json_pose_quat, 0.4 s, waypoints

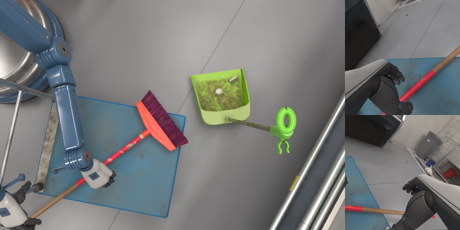R 824 124 411, 0 0 -100, 100 0 0, 136, tips 21 -15 175, 30 148 177, 6 149 178, -18 150 173, -40 147 146. L 762 367 239, -21 -9 -97, -94 -25 22, 71, tips 21 -19 176, 30 -112 178, 6 -113 178, -17 -116 173, -39 -116 155. Camera 697 758 1619, -7 2 -100, 25 97 0
{"right": {"position": [0.824, 0.124, 0.411], "rotation": [0.000, 0.707, 0.707, -0.001], "gripper": 0.136, "thumb": [0.021, -0.015, 0.175], "index": [0.030, 0.148, 0.177], "middle": [0.006, 0.149, 0.178], "ring": [-0.018, 0.150, 0.173], "little": [-0.040, 0.147, 0.146]}, "left": {"position": [0.762, 0.367, 0.239], "rotation": [0.100, 0.789, -0.604, -0.054], "gripper": 0.071, "thumb": [0.021, -0.019, 0.176], "index": [0.030, -0.112, 0.178], "middle": [0.006, -0.113, 0.178], "ring": [-0.017, -0.116, 0.173], "little": [-0.039, -0.116, 0.155]}}

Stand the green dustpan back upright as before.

{"right": {"position": [0.824, 0.124, 0.410]}, "left": {"position": [0.761, 0.367, 0.251], "rotation": [0.105, 0.788, -0.605, -0.057], "gripper": 0.105, "thumb": [0.021, -0.001, 0.177], "index": [0.030, -0.130, 0.178], "middle": [0.006, -0.129, 0.178], "ring": [-0.017, -0.133, 0.173], "little": [-0.038, -0.128, 0.154]}}
